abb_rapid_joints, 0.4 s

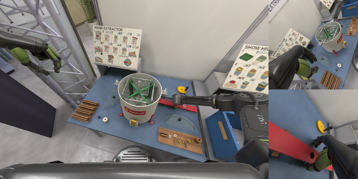R joints 71 45 -117 85 30 -64 99, 497 -370 719, -11 -26 -96, 88 -47 3, 66, tips 15 6 125, 23 87 125, 6 87 125, -10 40 66, -21 39 59. L joints 111 80 -71 113 117 -87 -8, 359 298 1194, 0 0 -100, -64 77 1, 15, tips 15 -32 124, 23 -62 125, 6 -62 125, -10 -40 66, -22 -39 60. Torso joints 431. Base. Camera 99 0 1396, 64 0 -77, 0 -100 0
T_ROB_R: MoveAbsJ [71.1,45.4,-117.5,85.5,29.6,-64.2,98.6], vmax, fine, tool0;
T_ROB_R: g_MoveTo 66.2;
T_ROB_R: Set_thumb [15.3,6.2,124.7];
T_ROB_R: Set_index [23.4,87.3,125.0];
T_ROB_R: Set_middle [5.9,87.5,125.4];
T_ROB_R: Set_ring [-10.2,39.9,65.8];
T_ROB_R: Set_little [-21.3,39.5,59.3];
T_ROB_L: MoveAbsJ [110.7,79.9,-71.3,113.2,117.2,-87.3,-8.1], vmax, fine, tool0;
T_ROB_L: g_MoveTo 14.5;
T_ROB_L: Set_thumb [15.4,-32.2,123.9];
T_ROB_L: Set_index [23.1,-61.6,125.2];
T_ROB_L: Set_middle [6.2,-61.8,125.2];
T_ROB_L: Set_ring [-9.8,-40.3,65.9];
T_ROB_L: Set_little [-21.7,-38.6,59.9];
Set_torso [431.5];
Set_base [0.0,0.0,0.0];

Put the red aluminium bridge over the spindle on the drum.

T_ROB_R: MoveAbsJ [71.0,50.9,-116.7,88.9,26.5,-55.3,98.1], vmax, fine, tool0;
T_ROB_R: g_MoveTo 66.5;
T_ROB_R: Set_thumb [15.1,5.3,124.7];
T_ROB_R: Set_index [23.5,87.8,125.3];
T_ROB_R: Set_middle [5.9,87.9,125.1];
T_ROB_R: Set_ring [-10.2,39.8,65.8];
T_ROB_R: Set_little [-20.8,39.6,59.6];
T_ROB_L: g_MoveTo 14.9;
T_ROB_L: Set_thumb [15.3,-31.7,123.8];
T_ROB_L: Set_index [23.1,-61.7,125.2];
T_ROB_L: Set_middle [6.2,-62.6,125.3];
T_ROB_L: Set_ring [-9.8,-40.3,65.7];
T_ROB_L: Set_little [-21.4,-38.5,59.2];
Set_base [0.1,0.0,0.0];
